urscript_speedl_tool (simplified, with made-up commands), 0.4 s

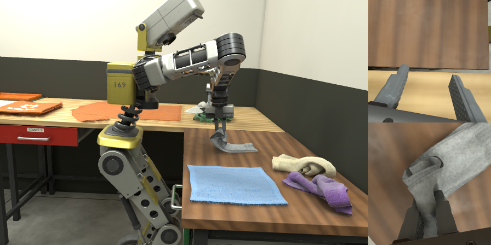R 165 317 1187, 11 99 -2, 98 -11 -18, 15. L 177 265 1564, -8 88 -46, -98 0 19, 55. Base. Camera 1184, 1 22 97, 100 -5 0

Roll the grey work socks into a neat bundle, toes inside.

right: speedl(in_tool([-0.033, -0.080, -0.018, 0.36, 0.01, -0.16]), a=5)
right: rq_move(225)
left: speedl(in_tool([0.000, 0.000, 0.000, 0.00, 0.00, 0.00]), a=5)
left: rq_move(127)
set_base([0.000, 0.000, 0.000])
